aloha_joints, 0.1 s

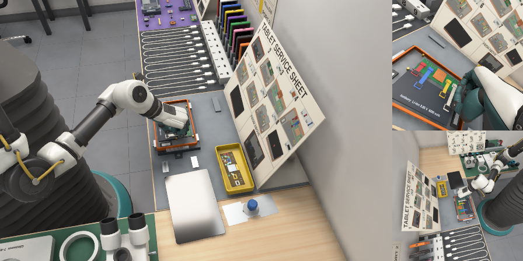R joints -16 26 114 -5 -71 53, 356 -394 801, 0 0 -100, 77 -63 0, 0, tips 18 40 107, 19 51 108, 7 44 73, -10 41 65, -22 39 58. Torso joints 372. Base. Camera -60 -851 1541, 48 43 -77, 65 -76 -2
[-0.272, 0.446, 1.988, -0.082, -1.244, 0.926, 0.00, 0.018, 0.040, 0.107, 0.019, 0.051, 0.108, 0.007, 0.044, 0.073, -0.010, 0.041, 0.065, -0.022, 0.039, 0.058, 0.372, 0.000, 0.000, 0.000]

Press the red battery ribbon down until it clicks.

[-0.260, 0.430, 1.979, -0.091, -1.247, 0.912, 0.00, 0.018, 0.042, 0.105, 0.020, 0.049, 0.107, 0.007, 0.044, 0.070, -0.010, 0.041, 0.062, -0.020, 0.039, 0.056, 0.372, 0.000, 0.000, 0.000]
